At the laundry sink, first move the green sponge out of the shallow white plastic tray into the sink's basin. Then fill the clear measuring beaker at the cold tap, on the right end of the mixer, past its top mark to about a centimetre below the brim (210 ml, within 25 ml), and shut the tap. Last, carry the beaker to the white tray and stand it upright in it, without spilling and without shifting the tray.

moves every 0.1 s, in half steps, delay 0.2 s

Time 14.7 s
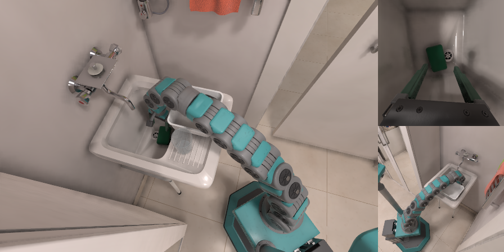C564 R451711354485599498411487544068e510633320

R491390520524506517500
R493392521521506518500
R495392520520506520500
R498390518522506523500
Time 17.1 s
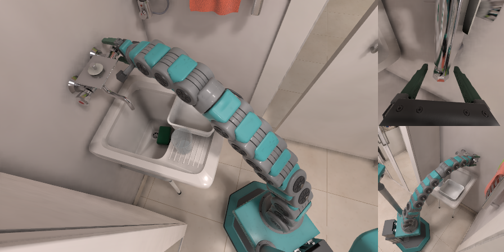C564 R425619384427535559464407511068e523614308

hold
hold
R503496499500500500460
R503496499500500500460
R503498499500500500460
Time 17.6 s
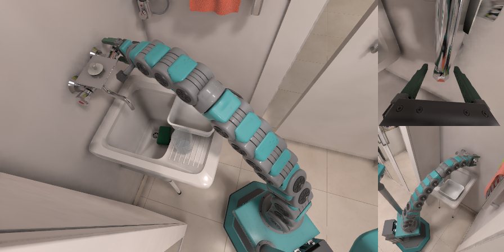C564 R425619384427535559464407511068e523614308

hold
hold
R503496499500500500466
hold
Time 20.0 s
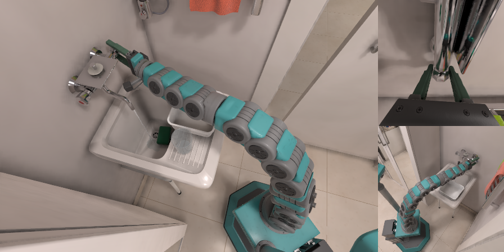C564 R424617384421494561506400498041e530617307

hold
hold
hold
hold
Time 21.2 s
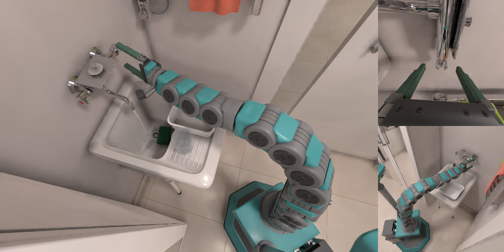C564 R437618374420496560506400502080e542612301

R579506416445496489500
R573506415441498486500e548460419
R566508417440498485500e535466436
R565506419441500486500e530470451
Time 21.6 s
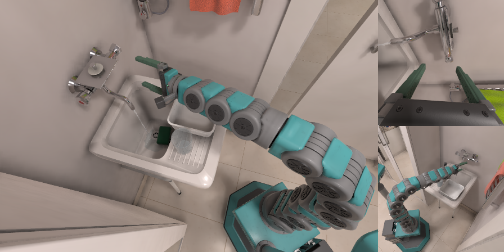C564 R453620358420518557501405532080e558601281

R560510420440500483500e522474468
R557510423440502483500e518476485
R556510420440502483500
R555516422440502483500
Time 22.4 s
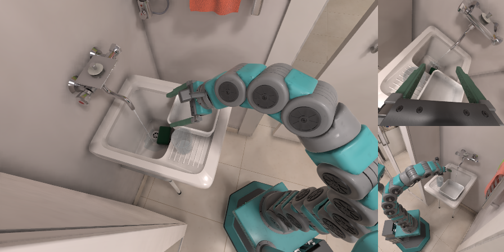C564 R480627321431571515489469595080e570591269

R519570458466500488500
R507560475481500493500
R501542490492500497500
R501520498
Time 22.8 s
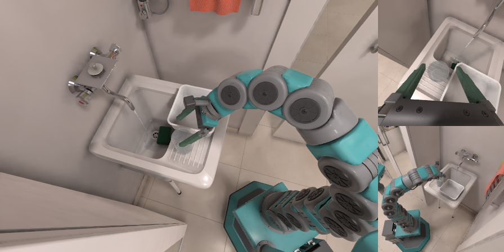C564 R485640310438578495489498599080e572592272

hold
hold
R500508500
R498522499
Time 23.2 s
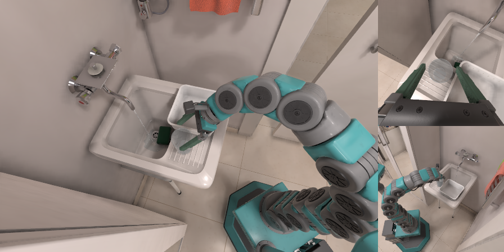C564 R484644310438579493489500599080e571593273

R496534499
R496540499
R498532499
R498522499
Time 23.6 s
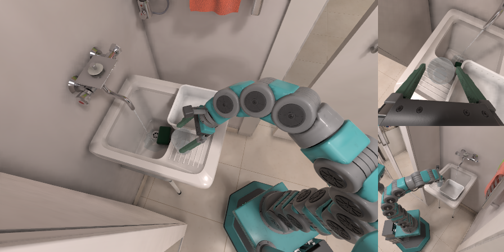C564 R483650309439579493489500599080e571594273

R500512500
hold
hold
hold
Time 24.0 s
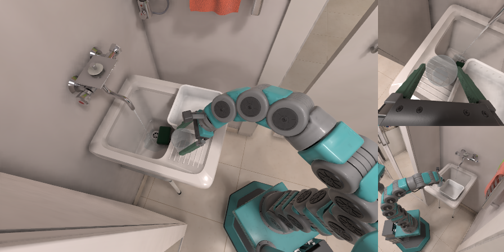C564 R483654309439579493489500599080e570596273

hold
hold
hold
R502500501
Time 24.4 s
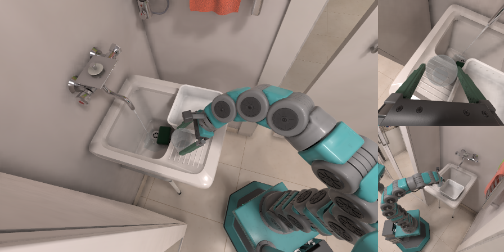C564 R483654309439579493489500599080e570596273

hold
hold
hold
R502498501500500500497
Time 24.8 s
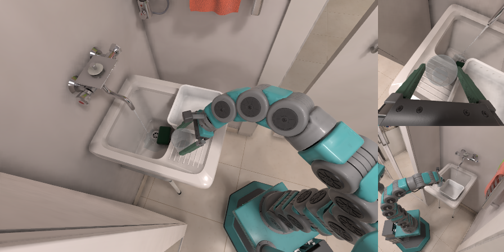C564 R483654309439579493489500599080e570596273

hold
hold
R502500501500500500497
hold
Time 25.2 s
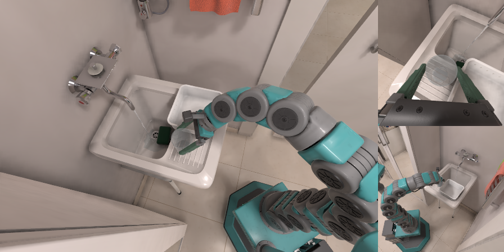C564 R483654309439579493489500599077e570596273

R500498500500500500497
hold
R502498501500500500497
hold
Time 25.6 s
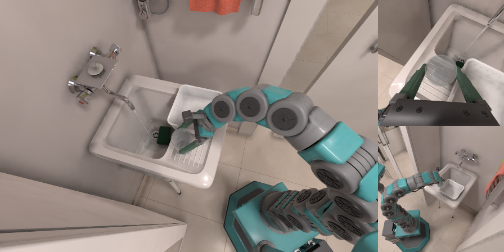C564 R483654309439579493489500599071e570596273

hold
R502496501
R502484501
R498470499
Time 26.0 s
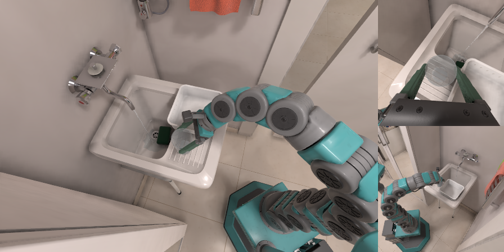C564 R483654309439579493489500599070e570596273

R489466500500496500500
R477470500500492500500
R454480503499486502500
R435494511499480502500
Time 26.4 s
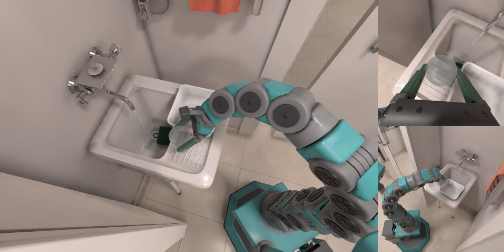C564 R481649309439579493488500599070e569595273

R421506519499478502500
R420518527499480502500
R426524541499484502500
R436532556499488502500
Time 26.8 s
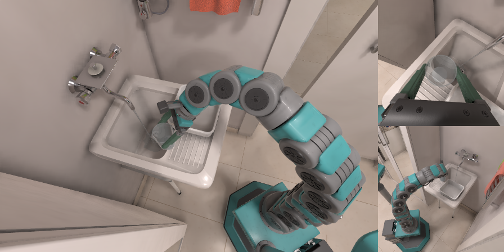C564 R466648312441579483473500596070e557596285

R444540563
R449542565501500503500
R450544563501504503500
R451540561501506503500
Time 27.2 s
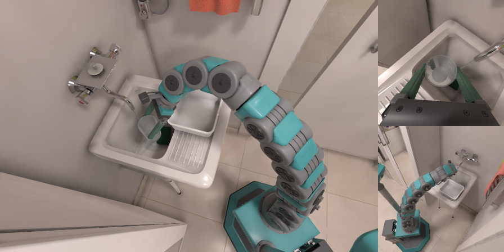C564 R451656325443579479466500594070e542604302

R453530555501508503500
R460524545500508500500
R470514530502506501500
R483506517501504503500
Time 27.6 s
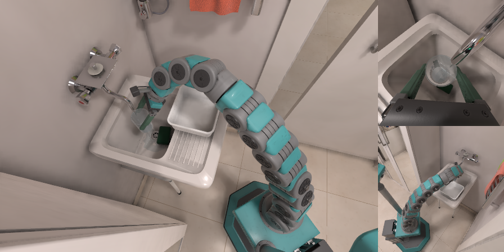C564 R440665338442579481469500595070e531613314

R495502509
hold
hold
hold
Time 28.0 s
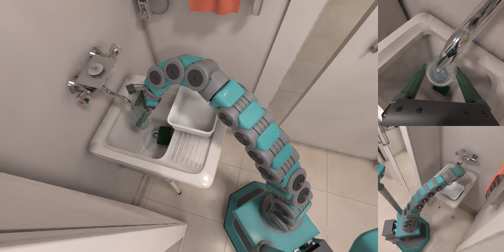C564 R437667342441579482471500596070e527617318

hold
hold
hold
hold
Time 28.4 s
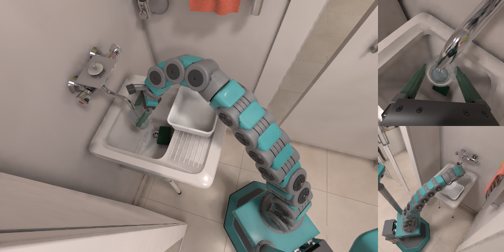C564 R437667341441579483471500596070e527617318

hold
hold
hold
hold
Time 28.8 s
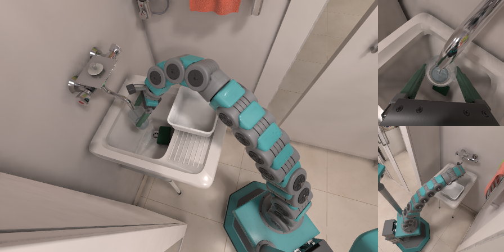C564 R437667341441579483471500596070e527617318

hold
hold
hold
hold
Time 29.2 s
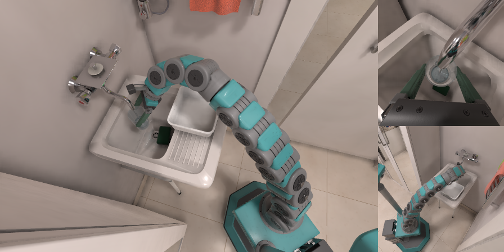C564 R437667341441579483471500596070e527617318

hold
hold
hold
hold
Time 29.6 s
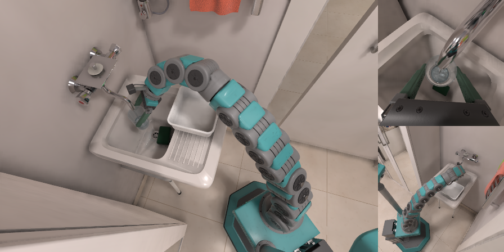C564 R437667341441579483471500596070e527617318

hold
hold
hold
hold
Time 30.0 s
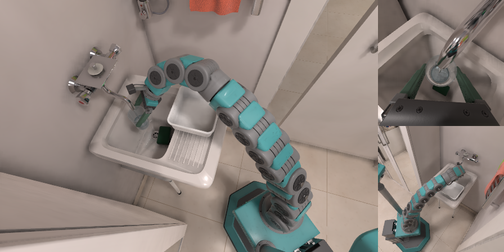C564 R437667341441579483471500596070e527617318

hold
hold
hold
hold
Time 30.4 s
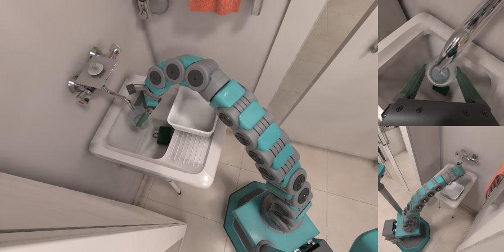C564 R437667341441579483471500596070e527617318

hold
hold
hold
hold
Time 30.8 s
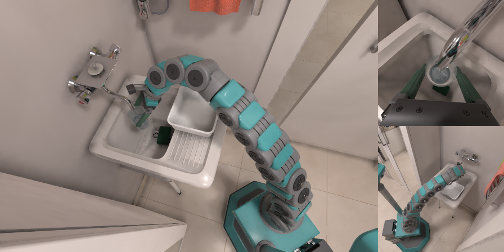C564 R437667341441579483471500596070e527617318

hold
hold
hold
hold
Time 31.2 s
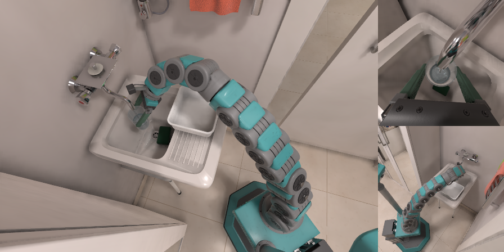C564 R437667341441579483471500596070e527617318

hold
hold
hold
hold
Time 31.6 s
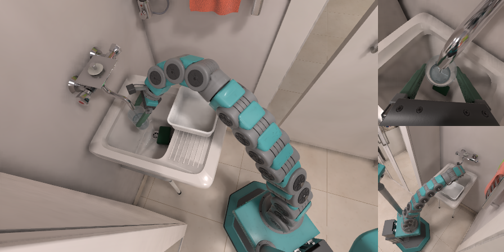C564 R437667341441579483471500596070e527617318

hold
hold
hold
hold
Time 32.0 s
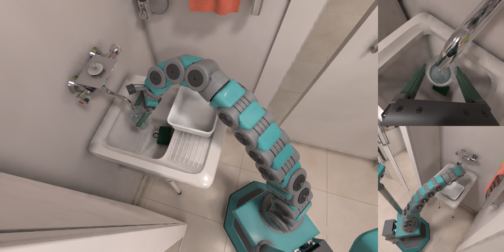C564 R437667341441579483471500596070e527617318

hold
hold
hold
hold
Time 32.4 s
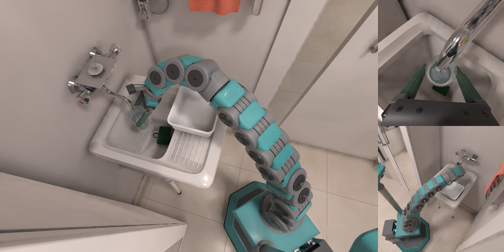C564 R437667341441579483471500596070e527617318

hold
hold
hold
hold
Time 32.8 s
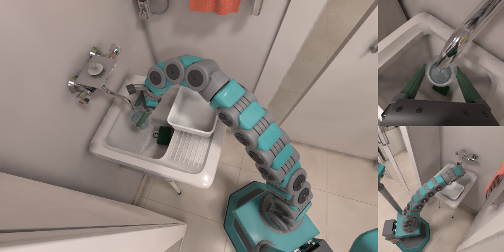C564 R437667341441579483471500596070e527617318

hold
hold
hold
hold
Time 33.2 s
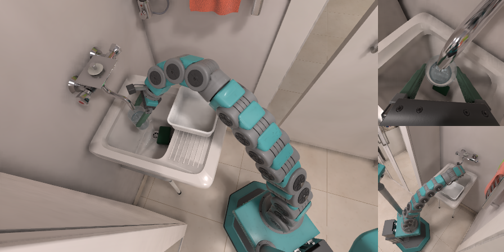C564 R437667341441579483471500596070e527617318

hold
hold
hold
hold
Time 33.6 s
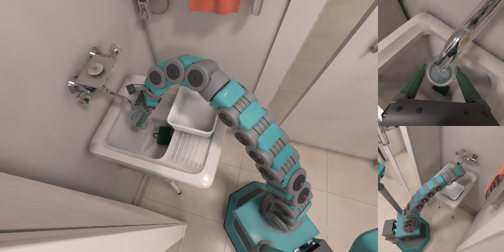C564 R437667341441579483471500596070e527617318

hold
hold
hold
hold
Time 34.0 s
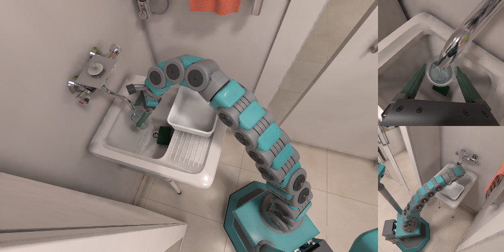C564 R437667341441579483471500596070e527617318

hold
hold
hold
hold
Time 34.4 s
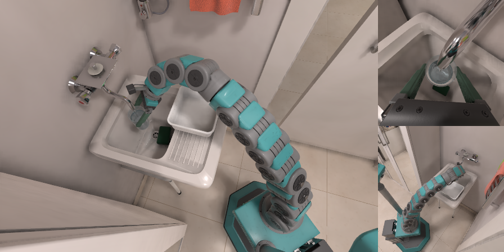C564 R437667341441579483471500596070e527617318

hold
hold
hold
hold
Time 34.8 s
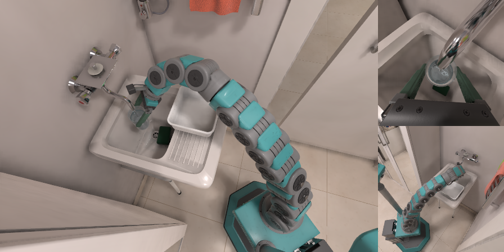C564 R437667341441579483471500596070e527617318

hold
hold
hold
hold
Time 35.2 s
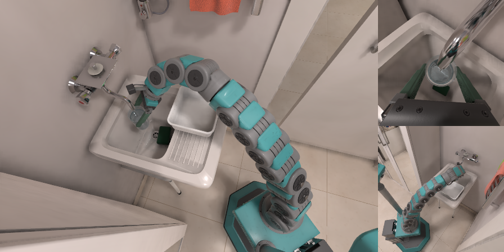C564 R437667341441579483471500596070e527617318

hold
hold
hold
hold
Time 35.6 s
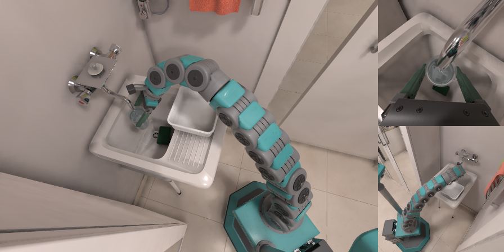C564 R437667341441579483471500596070e527617318

hold
hold
hold
hold
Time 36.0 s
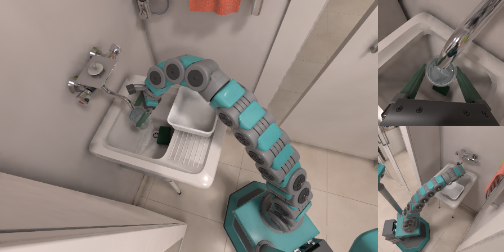C564 R437667341441579483471500596070e527617318

hold
hold
R512492491500496500500
R521486482500492500500
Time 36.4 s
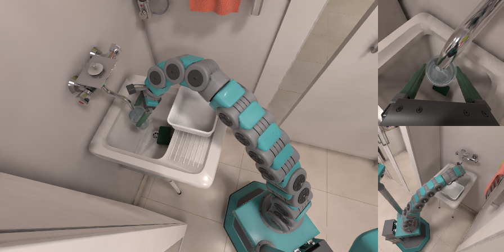C564 R437667341441579483471500596070e527617318

R533480472500488500500
R541476464500482500500
R548462454500476500500
R554452445500474500500
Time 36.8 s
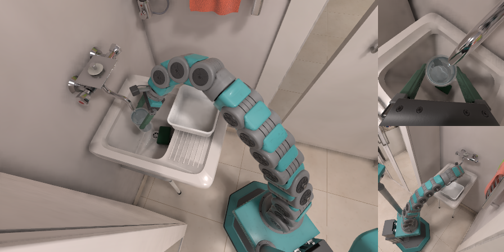C564 R442664337443579478465500594070e530614316

R551444440499476502500
R548442436500480500500
R545446440500488500500
R547450445500498500500
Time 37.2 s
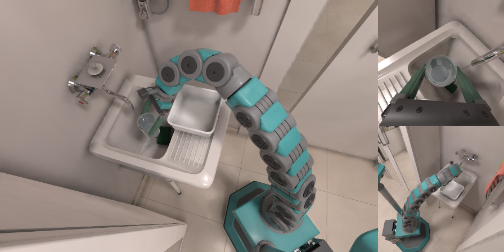C564 R451656326446579470450500587070e538609312

R553462453500510500500
R555476464498518499500
R556484475500524500500
R557492482500528500500
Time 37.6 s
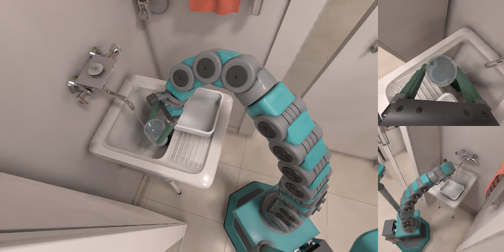C564 R461647314447579469449499586070e547601301

R556498486500530500500
R552502491500530500500
R546508495501528498500
R539510499501524498500
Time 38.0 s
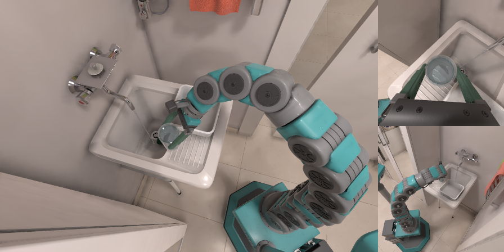C564 R474646310441578482471500596070e561595285

R530512500501516498500
R521514501500512500500
R513518500
R507516498500502500500
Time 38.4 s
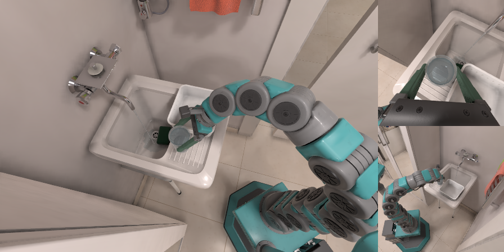C564 R482649309439579492486499599070e569595274

R504516499
R502514501
R502508501
hold
